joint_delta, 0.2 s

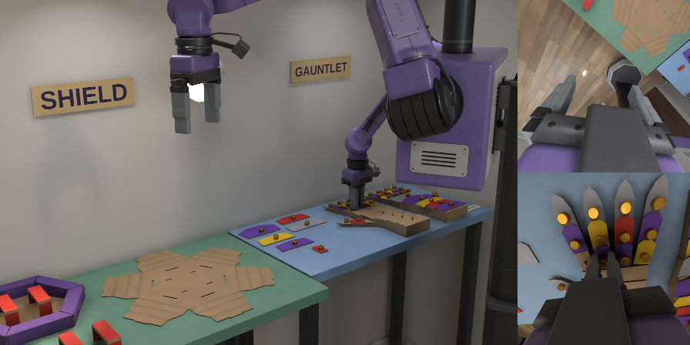R joints 113 66 14 94 -70 -41 53, 395 -478 31, 0 0 -100, -42 -91 0, 15. L joints 161 -15 -35 102 49 -86 -14, 445 383 467, 0 0 -100, 0 -100 0, 94. Torso joints 833. Base. Camera -135 1314 687, 42 -86 -28, -90 -44 -2

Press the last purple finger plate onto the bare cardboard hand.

R494502505498499500499496 L500500501499500500501500
